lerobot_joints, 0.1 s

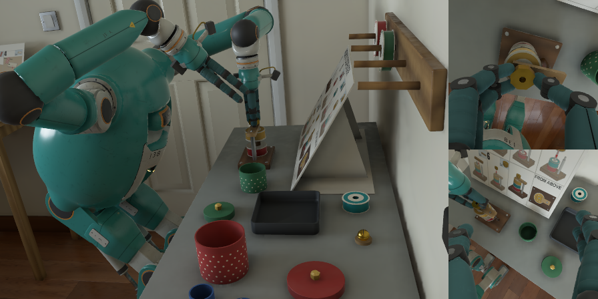R joints 32 112 39 130 115 -65 116, 432 -196 1033, 51 43 -74, 61 -79 -4, 126, tips 0 -75 146, 12 74 147, -12 74 147. L joints 133 46 -77 107 -74 90 14, 435 0 881, 0 0 -100, 25 -97 0, 20, tips 0 20 145, 12 -19 146, -12 -17 145. Torso joints 313. Base. Camera 735 -1157 1287, -30 88 -38, 95 27 -12
{"right_j1.pos": 32.1, "right_j2.pos": 111.6, "right_j3.pos": 39.1, "right_j4.pos": 129.7, "right_j5.pos": 114.6, "right_j6.pos": -64.7, "right_j7.pos": 115.6, "right_grip.pos": 100, "right_thumb_x.pos": 0.0, "right_thumb_y.pos": -74.9, "right_thumb_z.pos": 145.6, "right_index_x.pos": 11.5, "right_index_y.pos": 73.6, "right_index_z.pos": 146.7, "right_middle_x.pos": -11.5, "right_middle_y.pos": 73.6, "right_middle_z.pos": 146.7, "left_j1.pos": 132.7, "left_j2.pos": 46.4, "left_j3.pos": -76.5, "left_j4.pos": 106.6, "left_j5.pos": -74.0, "left_j6.pos": 90.2, "left_j7.pos": 14.3, "left_grip.pos": 16, "left_thumb_x.pos": 0.0, "left_thumb_y.pos": 19.8, "left_thumb_z.pos": 144.8, "left_index_x.pos": 11.5, "left_index_y.pos": -18.8, "left_index_z.pos": 146.2, "left_middle_x.pos": -11.5, "left_middle_y.pos": -16.7, "left_middle_z.pos": 145.4, "t1.pos": 312.8, "forward.pos": 0.0, "left.pos": 0.0, "turn_left.pos": 0.0}

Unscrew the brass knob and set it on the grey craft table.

{"right_j1.pos": 32.0, "right_j2.pos": 111.7, "right_j3.pos": 39.1, "right_j4.pos": 129.7, "right_j5.pos": 114.7, "right_j6.pos": -64.6, "right_j7.pos": 115.6, "right_grip.pos": 100, "right_thumb_x.pos": 0.0, "right_thumb_y.pos": -74.9, "right_thumb_z.pos": 145.6, "right_index_x.pos": 11.5, "right_index_y.pos": 73.6, "right_index_z.pos": 146.8, "right_middle_x.pos": -11.5, "right_middle_y.pos": 73.6, "right_middle_z.pos": 146.8, "left_j1.pos": 134.2, "left_j2.pos": 46.9, "left_j3.pos": -78.3, "left_j4.pos": 106.3, "left_j5.pos": -73.0, "left_j6.pos": 89.0, "left_j7.pos": 40.0, "left_grip.pos": 4, "left_thumb_x.pos": 0.0, "left_thumb_y.pos": -2.0, "left_thumb_z.pos": 135.3, "left_index_x.pos": 11.5, "left_index_y.pos": -1.5, "left_index_z.pos": 139.5, "left_middle_x.pos": -11.5, "left_middle_y.pos": -3.9, "left_middle_z.pos": 139.9, "t1.pos": 312.8, "forward.pos": 0.0, "left.pos": 0.0, "turn_left.pos": 0.0}
